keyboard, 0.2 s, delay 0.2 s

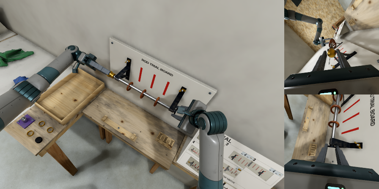R 253 632 397, -13 78 61, 45 -50 74, 33. L -89 632 606, 85 0 -52, 28 85 45, 43. Base. Camera 951, 11 79 60, 99 -14 0

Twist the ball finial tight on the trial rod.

R> x10 L> f1 k20 j12
